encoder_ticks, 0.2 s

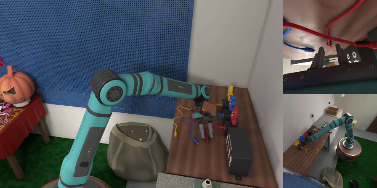R joints -16 22 96 -42 86 126, 788 49 24, -9 -72 -69, 99 -13 0, 32. Base. Camera 287 -709 873, 18 81 -56, 97 -23 -3
1864,2296,3136,1571,3029,3483,32,0,0,2048

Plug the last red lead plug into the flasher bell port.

1865,2298,3141,1570,3023,3488,32,0,0,2048
